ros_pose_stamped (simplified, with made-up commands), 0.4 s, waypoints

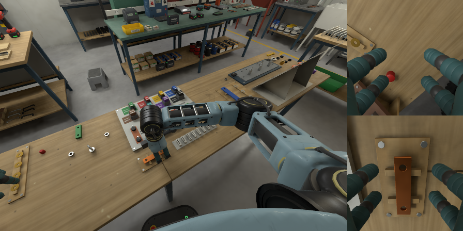R 373 -22 923, 0 0 -100, -96 -26 0, 58, tips 19 -37 131, 19 37 131, -19 37 131, -19 -37 131. L 333 401 1068, 0 0 -100, -60 -80 0, 40, tips 19 28 131, 19 -28 131, -19 -28 131, -19 28 131. Base. Head -16 50. Camera 127 -19 1450, 61 -18 -77, -28 -96 0
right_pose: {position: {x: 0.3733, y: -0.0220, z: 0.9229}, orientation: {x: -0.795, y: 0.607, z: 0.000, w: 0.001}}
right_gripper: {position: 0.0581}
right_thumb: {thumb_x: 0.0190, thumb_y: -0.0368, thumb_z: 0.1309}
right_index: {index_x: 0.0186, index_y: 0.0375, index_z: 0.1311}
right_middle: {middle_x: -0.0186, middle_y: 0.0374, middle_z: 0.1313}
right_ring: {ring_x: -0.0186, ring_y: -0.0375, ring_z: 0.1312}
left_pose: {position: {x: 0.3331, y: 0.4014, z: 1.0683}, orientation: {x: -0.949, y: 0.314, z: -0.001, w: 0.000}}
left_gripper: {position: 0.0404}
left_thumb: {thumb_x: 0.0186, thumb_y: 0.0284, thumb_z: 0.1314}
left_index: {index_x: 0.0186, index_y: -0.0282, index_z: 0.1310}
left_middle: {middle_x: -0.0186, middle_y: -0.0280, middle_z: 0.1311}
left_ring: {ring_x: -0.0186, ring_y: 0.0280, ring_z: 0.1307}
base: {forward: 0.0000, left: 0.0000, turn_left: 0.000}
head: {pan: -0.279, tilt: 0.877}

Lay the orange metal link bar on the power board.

right_pose: {position: {x: 0.3764, y: -0.0236, z: 0.9034}, orientation: {x: -0.795, y: 0.607, z: 0.000, w: 0.001}}
right_gripper: {position: 0.0203}
right_thumb: {thumb_x: 0.0190, thumb_y: -0.0169, thumb_z: 0.1310}
right_index: {index_x: 0.0186, index_y: 0.0177, index_z: 0.1312}
right_middle: {middle_x: -0.0186, middle_y: 0.0176, middle_z: 0.1314}
right_ring: {ring_x: -0.0186, ring_y: -0.0176, ring_z: 0.1313}
left_gripper: {position: 0.0405}
left_index: {index_x: 0.0186, index_y: -0.0283, index_z: 0.1309}
left_middle: {middle_x: -0.0186, middle_y: -0.0277, middle_z: 0.1309}
left_ring: {ring_x: -0.0186, ring_y: 0.0283, ring_z: 0.1308}
